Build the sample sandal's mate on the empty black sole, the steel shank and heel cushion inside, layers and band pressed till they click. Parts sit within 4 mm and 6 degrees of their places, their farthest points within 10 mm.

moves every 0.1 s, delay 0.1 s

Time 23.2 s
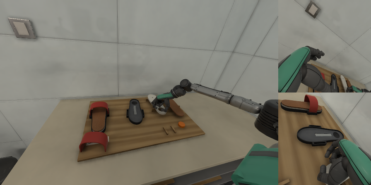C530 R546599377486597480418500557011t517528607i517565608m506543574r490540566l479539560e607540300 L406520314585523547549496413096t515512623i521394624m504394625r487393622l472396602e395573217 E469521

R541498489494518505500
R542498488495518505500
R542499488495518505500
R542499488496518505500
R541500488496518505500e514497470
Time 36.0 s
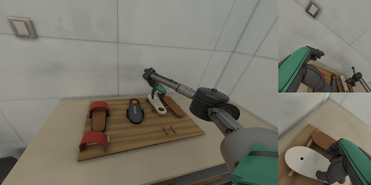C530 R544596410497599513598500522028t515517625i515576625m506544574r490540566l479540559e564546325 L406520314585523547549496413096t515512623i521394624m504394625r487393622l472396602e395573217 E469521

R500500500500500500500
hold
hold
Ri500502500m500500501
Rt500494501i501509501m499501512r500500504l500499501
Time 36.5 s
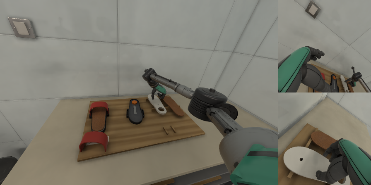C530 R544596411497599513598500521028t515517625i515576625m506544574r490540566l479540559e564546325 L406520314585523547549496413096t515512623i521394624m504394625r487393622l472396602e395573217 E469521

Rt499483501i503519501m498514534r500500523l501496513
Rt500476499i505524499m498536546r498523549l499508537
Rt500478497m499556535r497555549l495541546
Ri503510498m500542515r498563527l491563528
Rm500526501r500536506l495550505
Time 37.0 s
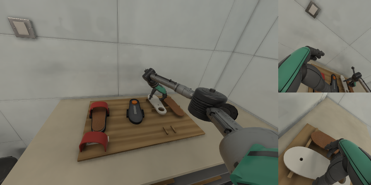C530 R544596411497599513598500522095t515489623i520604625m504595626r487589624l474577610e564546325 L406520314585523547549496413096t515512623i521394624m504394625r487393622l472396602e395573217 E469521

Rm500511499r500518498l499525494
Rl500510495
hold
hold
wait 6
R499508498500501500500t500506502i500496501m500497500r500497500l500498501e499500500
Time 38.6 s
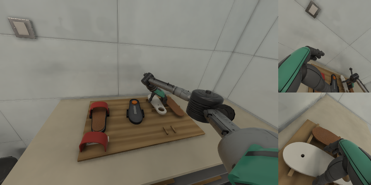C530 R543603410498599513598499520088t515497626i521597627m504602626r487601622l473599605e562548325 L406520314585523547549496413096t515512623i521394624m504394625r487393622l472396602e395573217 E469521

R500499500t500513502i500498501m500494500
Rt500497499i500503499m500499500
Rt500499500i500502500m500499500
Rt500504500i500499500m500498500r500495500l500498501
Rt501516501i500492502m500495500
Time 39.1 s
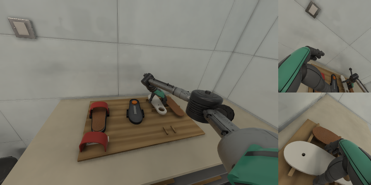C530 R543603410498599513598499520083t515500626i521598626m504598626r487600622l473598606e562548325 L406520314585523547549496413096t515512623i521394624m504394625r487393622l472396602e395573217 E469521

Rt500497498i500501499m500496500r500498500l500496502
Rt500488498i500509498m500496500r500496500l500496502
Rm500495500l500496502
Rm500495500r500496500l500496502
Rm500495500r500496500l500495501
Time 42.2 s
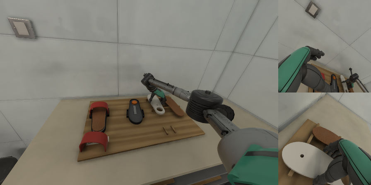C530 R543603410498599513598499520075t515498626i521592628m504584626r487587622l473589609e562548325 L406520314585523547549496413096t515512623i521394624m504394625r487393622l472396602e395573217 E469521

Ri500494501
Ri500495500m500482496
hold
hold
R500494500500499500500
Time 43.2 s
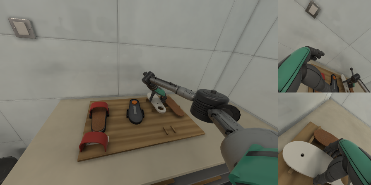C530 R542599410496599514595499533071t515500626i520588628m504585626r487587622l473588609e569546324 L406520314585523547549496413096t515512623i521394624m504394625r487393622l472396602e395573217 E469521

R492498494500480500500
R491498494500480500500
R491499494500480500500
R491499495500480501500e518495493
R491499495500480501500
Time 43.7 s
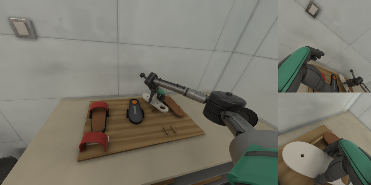C530 R538599407492599511578499563071t514500626i521588628m504585626r487587622l473588609e579546320 L406520314585523547549496413096t515512623i521394624m504394625r487393622l472396602e395573217 E469521

R491498495500480501500
R491499494500479500500t500523501
R491499494500479500500
R491500494500480500500
R491500495500480500500
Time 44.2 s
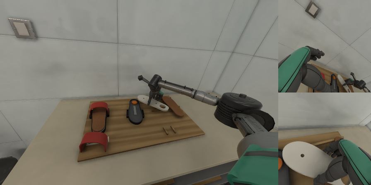C530 R533598404488599507550499587071t514500626i521588628m504585626r487587622l473588609e586545317 L406520314585523547549496413096t515512623i521394624m504394625r487393622l472396602e395573217 E469521

R490500495500480501500
R491499495500480501500
R490499494500480501500
R491499495500480500500
R490500495500480500500t500523501
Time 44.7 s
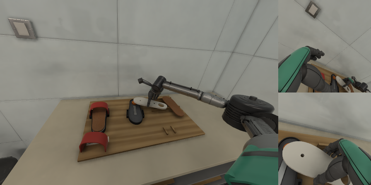C530 R528599402486599503517500599071t514500626i521588628m504585626r487587622l473588609e590545314 L406520314585523547549496413096t515512623i521394624m504394625r487393622l472396602e395573217 E469521

R491500495500480500500i499495501
R491500494500480500500
R491499495500480500500
R490499495500480501500
R490499495500480501500e500496501
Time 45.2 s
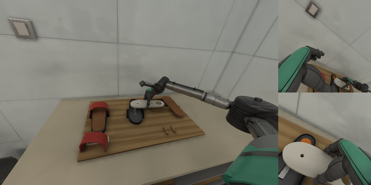C530 R523599399487599498482500598071t515500626i520588629m504585626r487587622l473588609e592545313 L406520314585523547549496413096t515512623i521394624m504394625r487393622l472396602e395573217 E469521

R491500494500480500500e499498501
R491499495500480500500e497500502
R490500495500479500500
R491500495500479500500
R491500495500480500500
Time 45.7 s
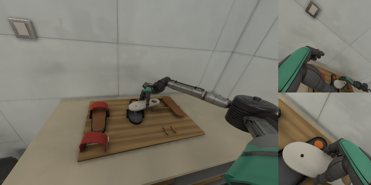C530 R518599396488599493448500585071t515500626i520588629m504585626r487587622l473588609e590545315 L406520314585523547549496413096t515512623i521394624m504394625r487393622l472396602e395573217 E469521

R490500495500480500500
R490500494500480500500
R491500494500479500500
R490501495500479500500t498522501i500495500
R490501495500480500500
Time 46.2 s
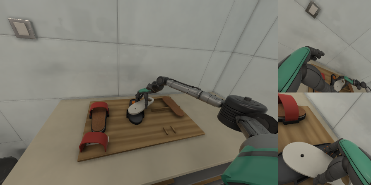C530 R513599393491599489421500562071t515500626i520588629m504585626r487587622l473588609e585547317 L406520314585523547549496413096t515512623i521394624m504394625r487393622l472396602e395573217 E469521

R490501495500480500500
R490500494500480500500
R490501494500480500500
R490501495500480500500
R491502495500480500500
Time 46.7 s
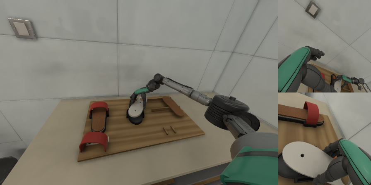C530 R508600391496599487405500531071t514500626i520588628m504585626r487587622l473588609e575550321 L406520314585523547549496413096t515512623i521394624m504394625r487393622l472396602e395573217 E469521

R491502495500480500500
R492503495500481500500
R493504496500482500500
R496505498500487499500
R498504499500491499500
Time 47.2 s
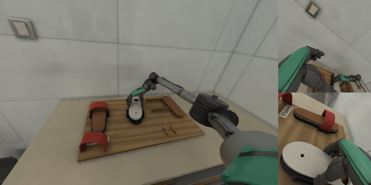C530 R504602388500599486400500498071t514500626i520588628m504585626r487587622l473588609e563551324 L406520314585523547549496413096t515512623i521394624m504394625r487393622l472396602e395573217 E469521

hold
R501500500500498500500
hold
hold
hold
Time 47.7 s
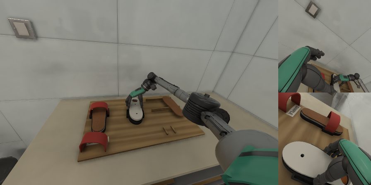C530 R504603388501599486400500492071t514500626i520588628m504585626r487587622l473588609e560551325 L406520314585523547549496413096t515512623i521394624m504394625r487393622l472396602e395573217 E469521

R499500500501500500500
hold
R499501501502500500500
R499501501e503497500
R499503500e502498500
R500504500501500500500
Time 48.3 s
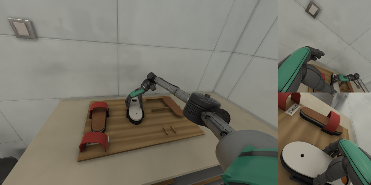C530 R503603389502599488400501492071t514500626i520588628m504585626r487587622l473588609e561550325 L406520314585523547549496413096t515512623i521394624m504394625r487393622l472396602e395573217 E469521

R500504500
R501504500
R500503499
R500502500
R500501500
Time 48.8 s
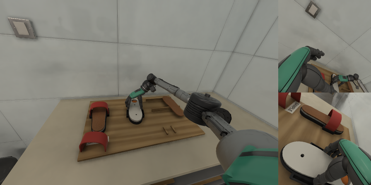C530 R503605389502599489400501492071t514500626i520588628m504585626r487587622l473588609e561551324 L406520314585523547549496413096t515512623i521394624m504394625r487393622l472396602e395573217 E469521

hold
hold
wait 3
R501501499
hold
hold
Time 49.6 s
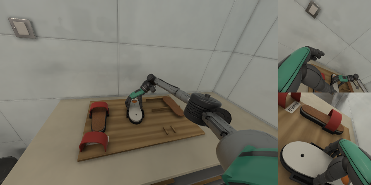C530 R504605389501599489400500492071t514500626i520588628m504585626r487587622l473588609e562551324 L406520314585523547549496413096t515512623i521394624m504394625r487393622l472396602e395573217 E469521

R500500500
R500499500500500500500
hold
R501499500500501500500
R501500499
R501501499
R501502500
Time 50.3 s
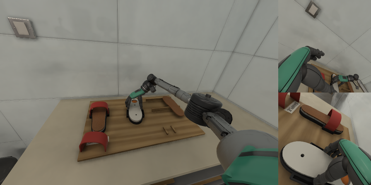C530 R504605389501599489400500493071t514500626i520588628m504585626r487587622l473588609e562551324 L406520314585523547549496413096t515512623i521394624m504394625r487393622l472396602e395573217 E469521

R501503500
hold
hold
hold
R501499500
R500496500
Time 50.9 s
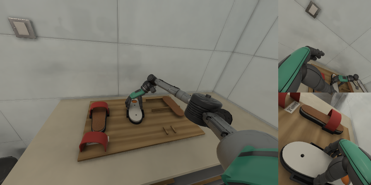C530 R504606389500599489400500493071t514500626i520588628m504585626r487587622l473588609e562551324 L406520314585523547549496413096t515512623i521394624m504394625r487393622l472396602e395573217 E469521

R500493500
R499491500
hold
R499497499
hold
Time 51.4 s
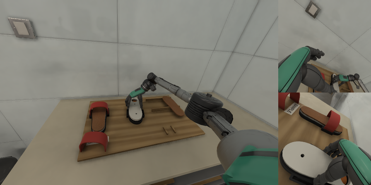C530 R503603389501599489400500493071t514500626i520588628m504585626r487587622l473588609e562550324 L406520314585523547549496413096t515512623i521394624m504394625r487393622l472396602e395573217 E469521

hold
Rt500522501m501483497
hold
hold
R500499500
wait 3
R501500500501500500500
R502501500
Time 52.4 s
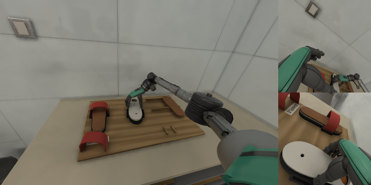C530 R503603389501599489400500493071t515500626i520588628m504585626r487587622l473588609e563550324 L406520314585523547549496413096t515512623i521394624m504394625r487393622l472396602e395573217 E469521

hold
R501502500
R501503500
R500504500
R500503500
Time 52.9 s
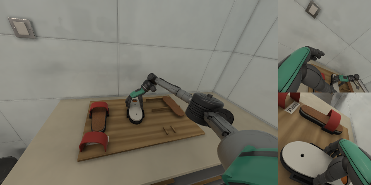C530 R504604389501599490400500493071t515500626i520588628m504585626r487587622l473588609e563551324 L406520314585523547549496413096t515512623i521394624m504394625r487393622l472396602e395573217 E469521

R500502500
R500502499
R500501499
hold
hold
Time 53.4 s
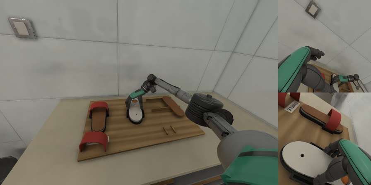C530 R504605389501599490400500493071t515500626i520588628m504585626r487587622l473588609e563551324 L406520314585523547549496413096t515512623i521394624m504394625r487393622l472396602e395573217 E469521

Rt500511501i500498500m500492499
Rt500501500i500500501m500499500
Rt500499500i500501500m500501500r500501500l500501500
Rt500499500i500502500m500502500r500502500l500502500
Rt500499500i500503500m500503500r500503500l500503499
Rt500499500i500503500m500504501r500504500
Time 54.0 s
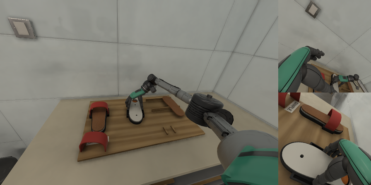C530 R504605389501599490400500493077t515497625i520591628m504587626r487589622l473590609e563551324 L406520314585523547549496413096t515512623i521394624m504394625r487393622l472396602e395573217 E469521

Ri499500500m500503500
Rt500499500i500501500m500504500r500504500l500505498
R501496500i501504499m500505499r500506500l499507497
R503491500t500501500i501504499
R509490500501499500500t500499500i501505499m500508500r500507500l499508497
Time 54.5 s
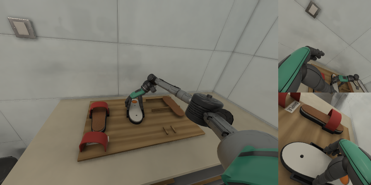C530 R504604389501599490400500493082t515496625i520592628m504593626r487596622l473592608e563551324 L406520314585523547549496413096t515512623i521394624m504394625r487393622l472396602e395573217 E469521

R520494499t500497499i500508498m500508500
R529498499501499500500i500508498l499507497
R533500499501499500500
R527502499t500499500
R516507499t500499500i500503499
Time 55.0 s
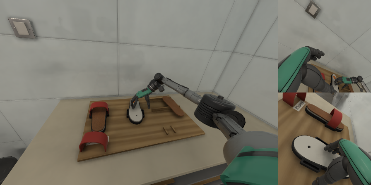C530 R517603388501600492400501491092t515493624i521598627m504601626r487601622l472601604e572551322 L406520314585523547549496413096t515512623i521394624m504394625r487393622l472396602e395573217 E469521

R506512499500499500500
R502514500
R501517500
R501521500e496502500
R501522500499500497500i501504499m500500502e497502500
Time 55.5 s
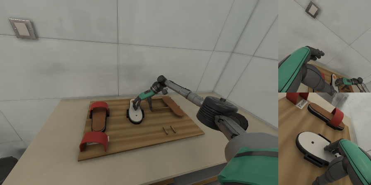C530 R518606389497600493401497490092t515492624i520597627m504601623r487601622l472601604e573552323 L406520314585523547549497413096t515512623i521394624m504394625r487393622l472396602e395574218 E469521

Ri501505498
hold
Ri500504498m499499504
Ri500505498
R501517499t500499500i500507497m499501504r500502499l500501499
R501510500i500507497m499501504
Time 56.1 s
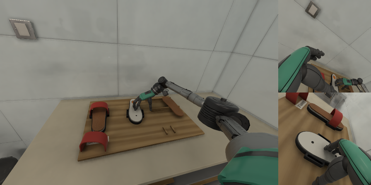C530 R518606390495600494401494491093t515492624i521599626m505601624r487601622l472601604e574552322 L406520314585523547549497413096t515512623i521394624m504394625r487393622l472396602e395574218 E469521

R500502500i500507497
R499495500498501493500i500503499m499501503
R499490499498504495500i500501500
R501487500499509497500
R504486501500514498500m500500499
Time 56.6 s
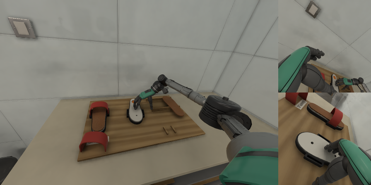C530 R519603388499600492400499494096t515492624i521601626m503603628r487603621l472599605e576550320 L406520314585523547549496413096t515512623i521394624m504394625r487393622l472396602e395573217 E469521

R507489503500518499500m501499498
R510492505499519499500
R512495506499520500500
R513496507500520500500
R514497506500520500500
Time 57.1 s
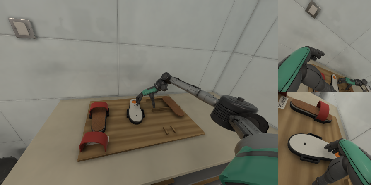C530 R523598391498600491403500526096t515492624i521602625m504602626r487603621l472599605e586548316 L406520314585523547549496413096t515512623i521394624m504394625r487393622l472396602e395573217 E469521

R514497506500520500500
R514498506500520500500
R513498506500520500500
R513498506500520501500
R513498506500520501500
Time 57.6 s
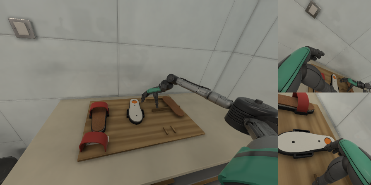C530 R530597394495600493418500558096t515492624i521602625m504602626r487603621l472599605e594546312 L406520314585523547549496413096t515512623i521394624m504394625r487393622l472396602e395573217 E469521

R514499506499520500500
R513499506499520500500
R513498507500520500500
R513498507500520500500e508493493
R513498506500520500500
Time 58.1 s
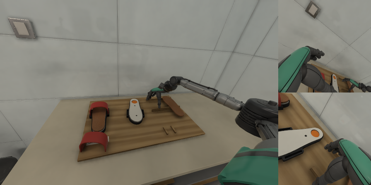C530 R536596397492600494444500583096t515492624i521602625m504602626r487603621l472599605e598544309 L406520314585523547549496413096t515512623i521394624m504394625r487393622l472396602e395573217 E469521

R514498506500521500500
R513499506500520500500
R513499506500520501500
R513499506500520501500
R514500506500521500500
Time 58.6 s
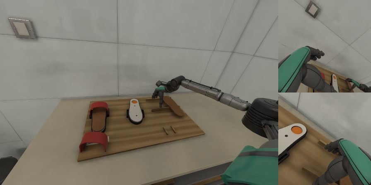C530 R543596401489599497476500597096t515492624i521602625m504602626r487603621l472599605e600542307 L406520314585523547549496413096t515512623i521394624m504394625r487393622l472396602e395573217 E469521

R513499506500520500500
R512499506500520500500
R512499506500520500500
R513499506500520500500
R514499507500520500500
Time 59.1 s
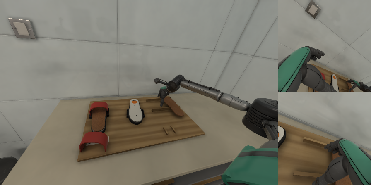C530 R550596404489599501511500599096t515492624i521602625m504602626r487603621l472599605e600543308 L406520314585523547549496413096t515512623i521394624m504394625r487393622l472396602e395573217 E469521

R513499507500520500500
R512499506500520500500
R513499506500520500500
R513499506500520500500
R513500506500520500500
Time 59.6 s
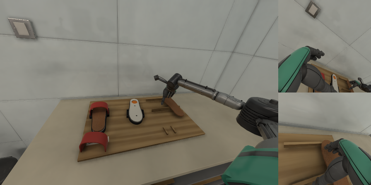C530 R556595407489599505545500589096t515492624i521602625m504602626r487603621l472599605e596544310 L406520314585523547549496413096t515512623i521394624m504394625r487393622l472396602e395573217 E469521

R513500506501520500500e490499508
R513500507501520500500
R513499507500520500500
R512500506500520500500
R513500506500520500500
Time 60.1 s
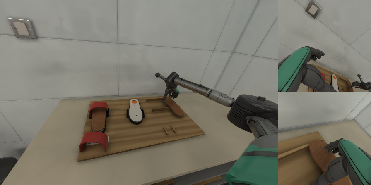C530 R563595411491599509573500568096t515492624i521602625m504602626r487603621l472599605e590544315 L406520314585523547549496413096t515512623i521394624m504394625r487393622l472396602e395573217 E469521

R513500506500520499500
R513500507500520499500
R512502506501520500500
R511504505501519500500
R509505504501517500500
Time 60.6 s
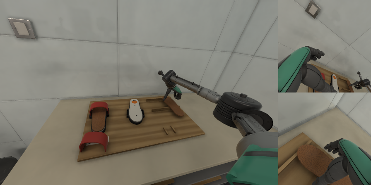C530 R570596414495599512592500538096t515492624i521602625m504602626r487603621l472599605e581545319 L406520314585523547549496413096t515512623i521394624m504394625r487393622l472396602e395573217 E469521

R505505503500513500500
R502505501500509499500
hold
hold
R500500500500500500500
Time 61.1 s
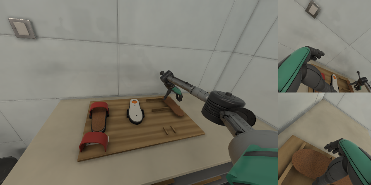C530 R572598415498599513598499522096t515492624i521602625m504602626r487603621l472599605e575546322 L406520314585523547549496413096t515512623i521394624m504394625r487393622l472396602e395573217 E469521

hold
R500500500
R501504499500501500500
R502512496500502501500
R502517496500502501500
R501517498
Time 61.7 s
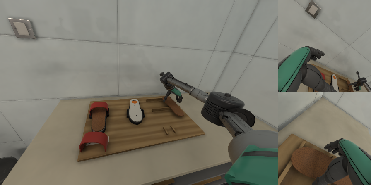C530 R572602414497599513598500520096t515492624i521602625m504602626r487603621l472599605e576548321 L406520314585523547549496413096t515512623i521394624m504394625r487393622l472396602e395573217 E469521

R500512500
R500506500
hold
hold
hold
Rt500505500i500497500m500496499r500494500l500494503
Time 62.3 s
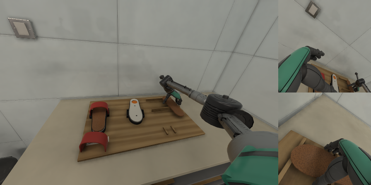C530 R572606414497599513598500520096t515492624i521602625m504602626r487603621l472599605e575549321 L406520314585523547549496413096t515512623i521394624m504394625r487393622l472396602e395573217 E469521

hold
Rt500505500i500496500m500495500r500494500l500495502
Rt500505500i500496500m500494501r500494500l500495502
Rt500505500i500496500m500494500r500494500l500495501
Rt500505500i500497500m500495500r500494500l500496500
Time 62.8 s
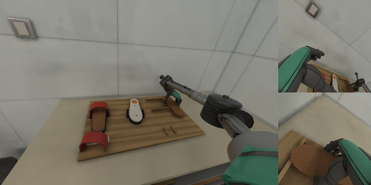C530 R572606414497599513598500520080t515500624i521595626m504594626r487593621l473588610e575549321 L406520314585523547549496413096t515512623i521394624m504394625r487393622l472396602e395573217 E469521

Rt501500500i500497500m500501500r500494500l500497500
Rt499500500i500496500r500499500l500496500
Rt499500500l500495500
Rt499503501i500501500m499500500r500499501l500501500
Rt501512501i500498500m500497500l500508499
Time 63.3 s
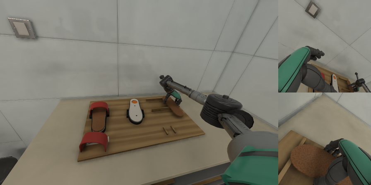C530 R572606414497599513598500520080t515498624i521592626m504595626r487591621l473582609e575549321 L406520314585523547549496413096t515512623i521394624m504394625r487393622l472396602e395573217 E469521

Rt501519501i500493501m500495500r500497500
Rt500522500i500489501m500494500
Ri500488501r501496500
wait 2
R500493500
R500486500500499500500e503491500
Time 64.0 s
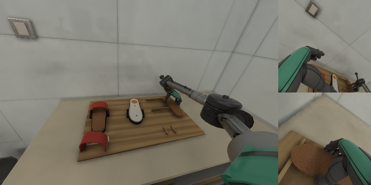C530 R572605414497599513598500520076t516502625i521592626m504593626r487591621l473590609e575549321 L406520314585523547549496413096t515512623i521394624m504394625r487393622l472396602e395573217 E469521

R499484499500495500500
R497486498500490500500
R493490496500485500500
R488492495500481500500
R485495493500480500500
